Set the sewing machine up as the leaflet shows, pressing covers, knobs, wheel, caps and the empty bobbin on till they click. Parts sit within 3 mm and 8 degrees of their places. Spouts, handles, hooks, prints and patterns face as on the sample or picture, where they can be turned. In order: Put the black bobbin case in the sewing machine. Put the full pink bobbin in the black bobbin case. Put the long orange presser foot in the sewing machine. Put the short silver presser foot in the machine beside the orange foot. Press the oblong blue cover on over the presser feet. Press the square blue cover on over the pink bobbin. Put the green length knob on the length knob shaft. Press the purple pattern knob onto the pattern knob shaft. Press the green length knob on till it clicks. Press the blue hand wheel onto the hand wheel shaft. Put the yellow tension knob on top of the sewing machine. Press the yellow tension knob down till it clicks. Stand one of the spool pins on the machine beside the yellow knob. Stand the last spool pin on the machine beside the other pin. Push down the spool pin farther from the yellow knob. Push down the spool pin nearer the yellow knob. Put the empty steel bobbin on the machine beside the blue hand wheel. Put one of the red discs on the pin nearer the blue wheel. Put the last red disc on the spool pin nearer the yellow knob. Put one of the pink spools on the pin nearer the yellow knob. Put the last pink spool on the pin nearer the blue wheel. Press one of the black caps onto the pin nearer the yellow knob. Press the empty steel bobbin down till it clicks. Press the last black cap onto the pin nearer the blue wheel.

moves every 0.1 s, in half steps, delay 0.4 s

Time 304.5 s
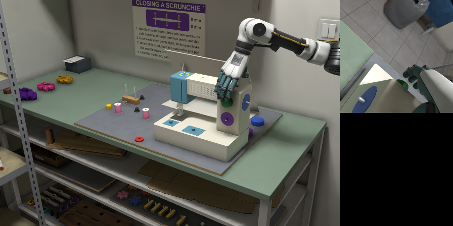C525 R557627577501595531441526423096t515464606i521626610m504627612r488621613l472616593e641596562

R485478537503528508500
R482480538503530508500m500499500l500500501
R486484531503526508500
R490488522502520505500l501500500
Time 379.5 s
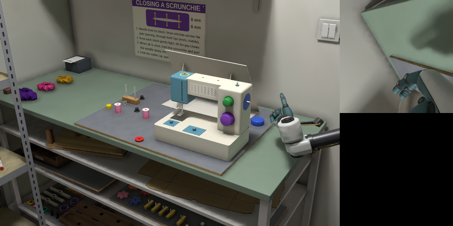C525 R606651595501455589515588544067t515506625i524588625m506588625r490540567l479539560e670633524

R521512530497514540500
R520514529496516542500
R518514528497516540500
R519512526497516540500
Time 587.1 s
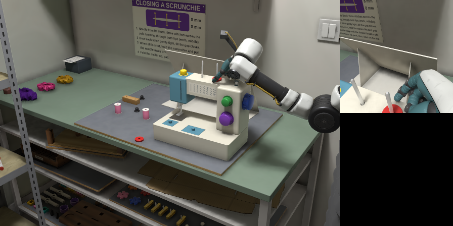C525 R543622595442576529545500589030t516515624i515577625m506543574r491540566l478539560e618628523

hold
Rt495501500
hold
hold
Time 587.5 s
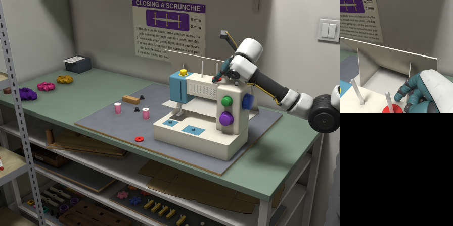C525 R543622595442576529545500589030t516515624i515577625m506543574r491540566l478539560e618628523

Rt495501500
hold
hold
hold
Rt495502499
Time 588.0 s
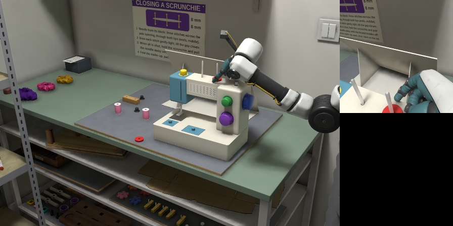C525 R543622595441576529545500589029t515516625i515577625m506543574r491540566l478539560e618628523

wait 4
Rt495502500
hold
hold
hold
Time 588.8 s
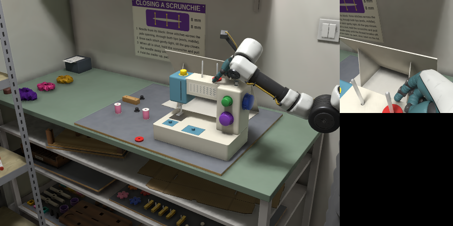C525 R543622595441576529545501589029t515516624i515577625m506543574r491540566l478539560e618628523

R501500498
Rt495502499
hold
hold
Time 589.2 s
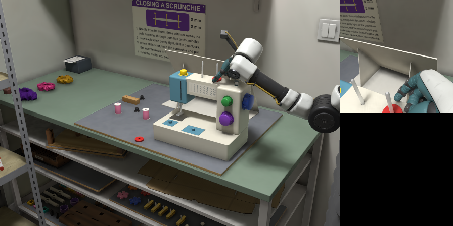C525 R543622595441576529545501589029t515516625i515577625m506543574r491540566l478539560e618628523

hold
hold
hold
hold
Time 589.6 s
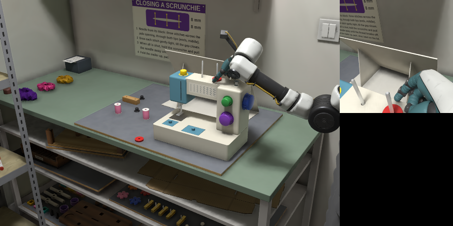C525 R543622595441576529545501589029t515516624i515577625m506543574r491540566l478539560e618628523

hold
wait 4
R501484498
R502466496t496502499
R501448498t498501500
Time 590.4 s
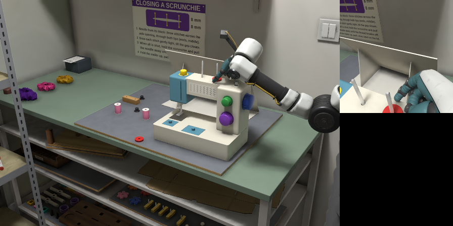C525 R543622595441576529545501589029t515516624i515577625m506543574r491540566l478539560e618628523

R502442496t503499500
R502440496t504498500
R502440496t503499500
R501446498
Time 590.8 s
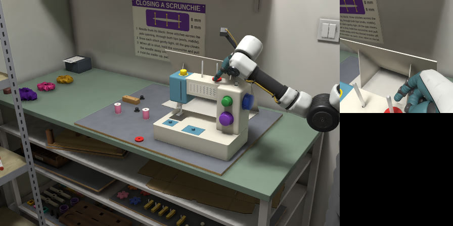C525 R543618595442576529545500589027t511518624i515577625m506543574r491540566l478539560e617627523

R501452498
R502468496
hold
R502496496
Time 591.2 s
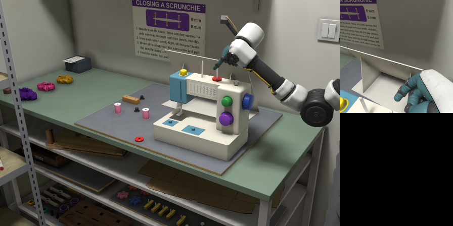C525 R543608595442576529545500589028t514517624i515577625m506543574r491540566l478539560e612624525

hold
hold
hold
hold
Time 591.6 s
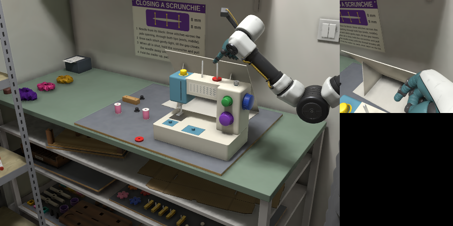C525 R543603595442576529545500589028t514517624i515577625m506543574r491540566l478539560e609621526

Rt500496501i499505501
Rt500488502i499514502
Rt501479501i500522500
Rt501479499i501521498
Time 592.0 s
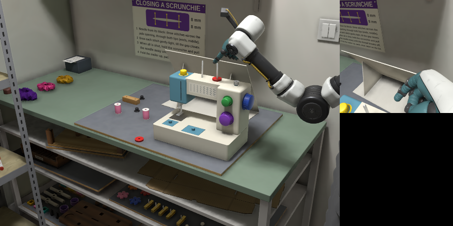C525 R543603595442576529545500589028t514517624i515577625m506543574r491540566l478539560e609621526

Rt501483497i501514497
hold
hold
hold
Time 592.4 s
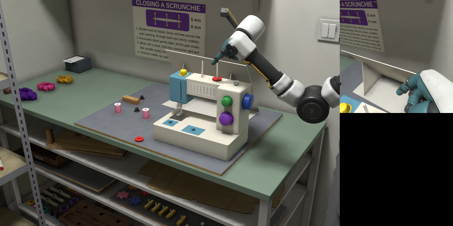C525 R543603595442576529545500589054t515500626i515595626m506543574r491540566l478539560e609621526

hold
hold
R518500489502498496500t500515501i500490501
R536504479504494491500t500517499i500489501
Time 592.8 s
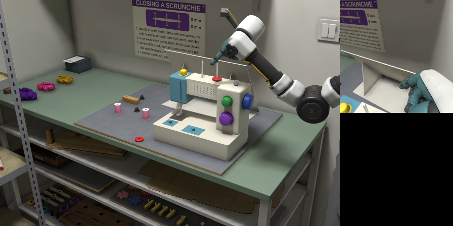C525 R543603595442576529545500589071t515488623i515605624m506543574r491540566l478539560e609621526

R564510472508490484500t500515497i500487500
R582514470510488478500t500511491i500487490
R598522471511488472500t500511485i500486484
R601524472510488469500t501509493i500493495
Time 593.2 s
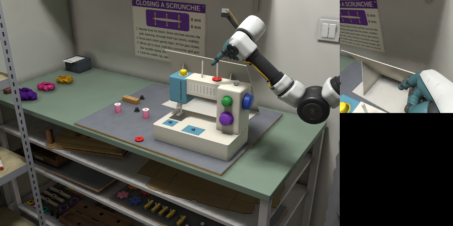C525 R545604594443577529544499590060t515496624i515599625m506543574r491540566l478539560e610622526

R599524471510490469500t499506499i500494499m500500498r499500498l501500498
R591522470507490470500t499501497i500499496m499500500r499500500l501500500
R573518472505492476500t499503497i500495496m500500499r500500499l500500499
R550512477502494481500t500508496i501493497m500500497r500500497l500500498
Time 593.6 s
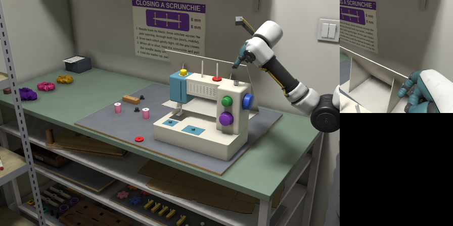C525 R560608589452583530536487592033t516513612i516580613m506543574r491540566l478539560e621629525

R526506486t500499497i500501496m500500501r500500501l500500501
Rt500499501i500501499m500500501r500500501l500500501
Rt501503499i501496496m500500499r500500499l500501499
Rt501497499i500502499m500500501r500500501l500500501
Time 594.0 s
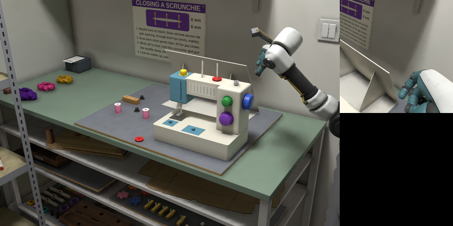C525 R577612585465588531527478594027t515517610i516576611m506543573r490540565l479539559e635634524

hold
Rt500495499l501500501
Rl501500500
hold
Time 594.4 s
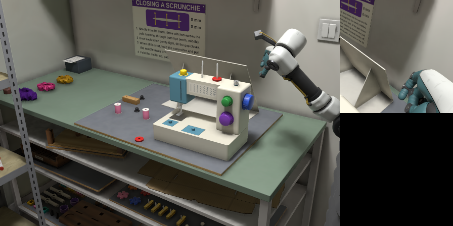C525 R579613584468589531526477594022t516520609i516573608m506543572r490540564l478540558e638635523

B500501499
B504507495
B511518488
B520531478
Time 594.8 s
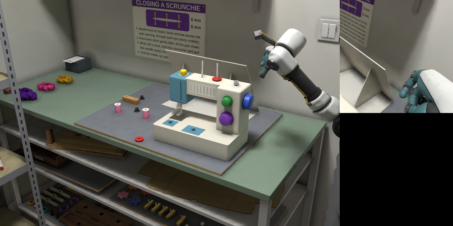C525 R579613584468589531526477594030t516516607i516578608m506543574r490540566l479539559e638635524

B527541470
B532549465
B534553463
B534553462
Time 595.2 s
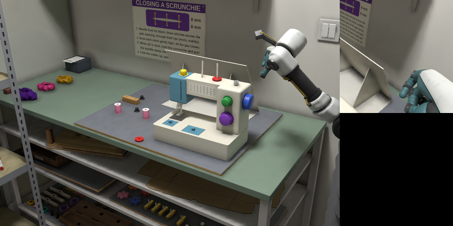C525 R580613583468589532528477593030t516516607i516578608m506543574r490540566l479539559e636635521

B531549464
B526540470
B519530478
B511517487
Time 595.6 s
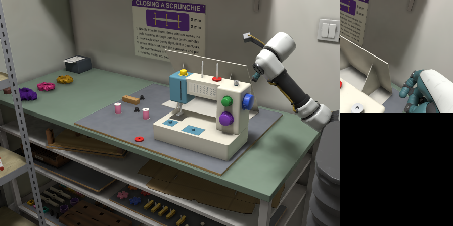C525 R571613573472589535537477590030t516516607i516578608m506543574r490540566l479539559e623635507

B506508494
B509508492
R506498501500498500500 B520517484
B532527474
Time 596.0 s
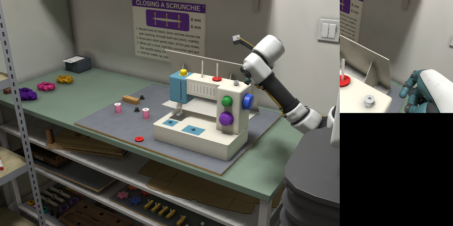C525 R566613567475589537544476587030t516516607i516578608m506543574r490540566l479539559e614635498

B540534468
B544537465
B544537466
B539533469
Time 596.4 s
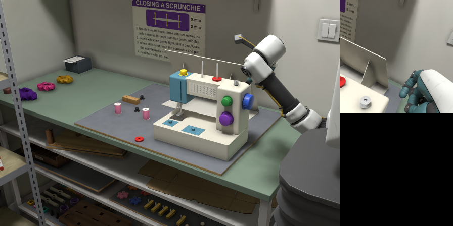C525 R568613568475589538547477585030t516516607i516578608m506543574r490540566l479539559e609635496

B530525476
B518515484
B507506493
B503503497
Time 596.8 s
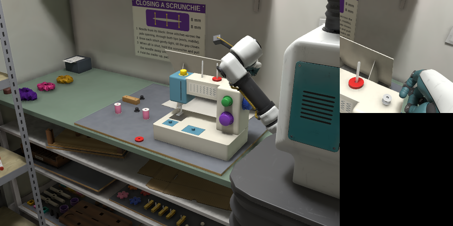C525 R554613567480589540554476581030t516516607i516578608m506543574r490540566l479539559e592635491

B505505497
B509509493
B513513489
B518518486
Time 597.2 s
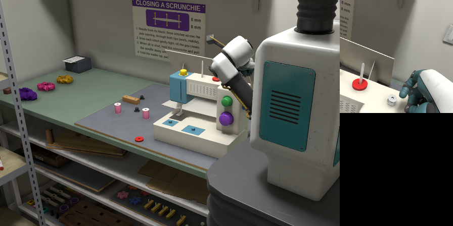C525 R552613568481589541558476578030t516516607i516578608m506543574r490540566l479539559e587635491

B522522483
R496498500 B526525480
B529527477
B532530475
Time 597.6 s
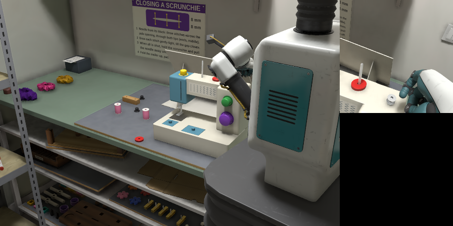C525 R551613567482589541559477577030t516516607i516578608m506543574r490540566l479539559e581635490

B535534472
B539537470
B542540467
B545542465
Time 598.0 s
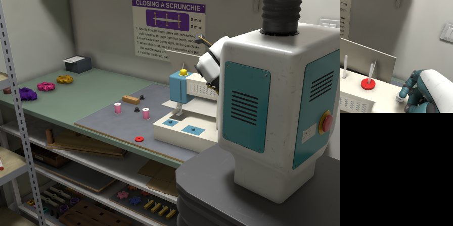C525 R543613567484589542564477573030t516516607i516578608m506543574r490540566l479539559e571635488

B547544463
B549545462
B551547461
B554550459
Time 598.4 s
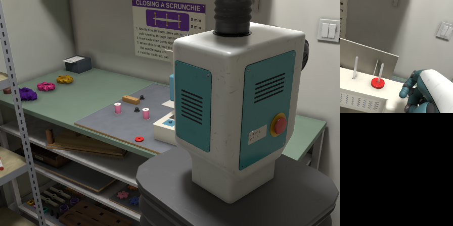C525 R534613568488589543570476567030t516516607i516578608m506543574r490540566l479539559e555635487

B555551457
B556552456
B557553455
B558553456
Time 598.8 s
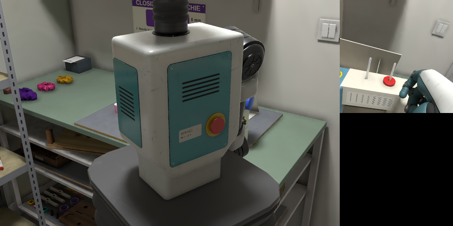C525 R523613570493589544577477559030t516516607i516578608m506543574r490540566l479539559e536635487

B558553456
B558554455
B558553455
B558553455
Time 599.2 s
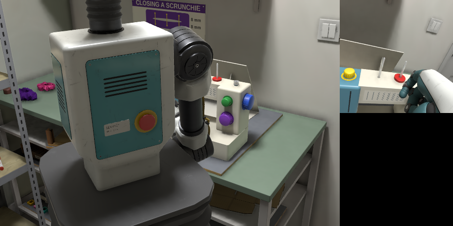C525 R509613574499589545584476549030t516516607i516578608m506543574r490540566l479539559e512635490

B558553456
B556552456
B555551457
B553549458
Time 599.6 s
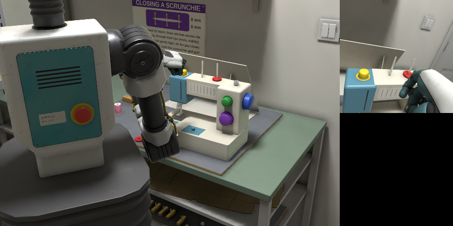C525 R497613580504589545589476538030t516516607i516578608m506543574r490540566l479539559e489635496

B552548460
B550546461
B547544463
B544542465
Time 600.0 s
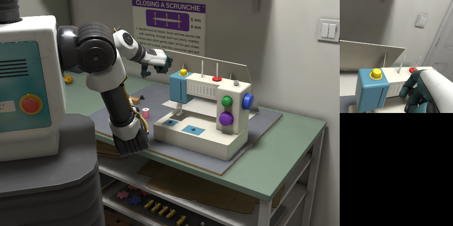C525 R485613587510589544593476527030t516516607i516578608m506543574r490540566l479539559e467635504

B542540468
B539537470
B536534472
B533531474
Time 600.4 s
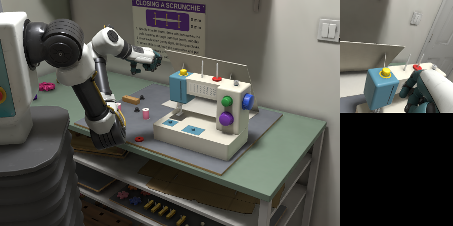C525 R476613594515589542596476516030t516516607i516578608m506543574r490540566l479539559e449635514

B529528477
B525524480
B522521483
B518517486
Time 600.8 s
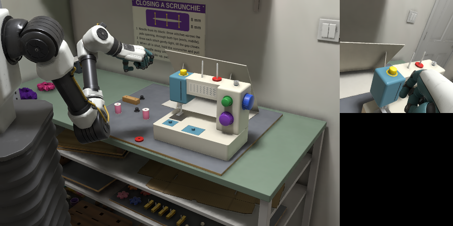C525 R469613601518589541597476508030t516516607i516578608m506543574r490540566l479539559e435635524

B514514489
B510510491
B507506494
hold
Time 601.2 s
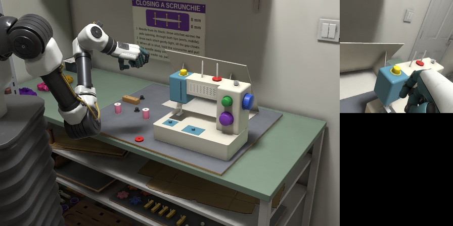C525 R465613605521589540597476503030t516516607i516578608m506543574r490540566l479539559e426635531

hold
hold
hold
hold
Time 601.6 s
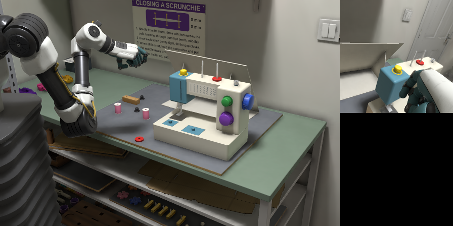C525 R464613607522589539597476500030t516516607i516578608m506543574r490540566l479539559e423635534

hold
hold
hold
hold
